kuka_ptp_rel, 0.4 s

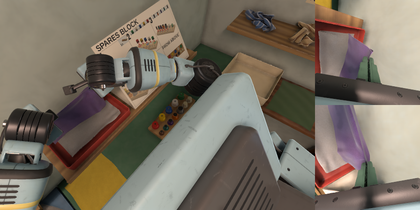R joints 122 18 -80 72 -111 85 -37, 652 -100 502, 65 1 -76, 76 0 65, 2. L joints 122 18 -80 74 68 -86 -35, 647 95 504, 66 0 -75, 75 1 66, 2. Torso joints 487. Base. Camera 195 27 969, 38 -38 -84, -76 -64 -6

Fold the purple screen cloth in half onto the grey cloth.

R: PTP_REL {A1 -1.58, A2 -2.58, A3 -1.03, A4 -6.76, A5 -1.86, A6 -4.27, A7 -3.34}
R: GRIP(0.0)
L: PTP_REL {A1 -1.90, A2 -2.72, A3 -0.37, A4 -7.28, A5 -1.86, A6 4.22, A7 -3.65}
L: GRIP(2.8)
